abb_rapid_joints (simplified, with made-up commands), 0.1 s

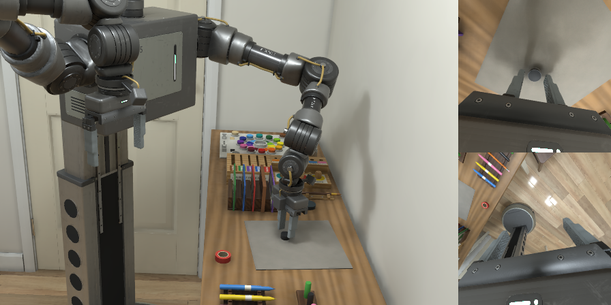R joints 148 53 -123 136 -78 33 167, 361 -349 406, 0 0 -100, 0 -100 0, 110. L joints 79 22 -113 96 -64 -12 48, 475 176 32, 0 0 -100, 91 -42 0, 40. Torso joints 818. Base. Camera 1106 -1029 833, -53 75 -39, 80 59 5
T_ROB_R: MoveAbsJ [147.8,53.2,-123.3,136.5,-77.7,33.2,167.0], v10, fine, tool0;
T_ROB_R: g_MoveTo 110.0;
T_ROB_L: MoveAbsJ [79.2,22.3,-113.1,95.8,-63.9,-12.4,47.9], v10, fine, tool0;
T_ROB_L: g_MoveTo 40.1;
Set_torso [817.8];
Set_base [0.0,0.0,0.0];

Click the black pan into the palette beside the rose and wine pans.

T_ROB_L: MoveAbsJ [78.3,22.1,-113.3,94.7,-63.2,-12.9,47.1], v60, fine, tool0;
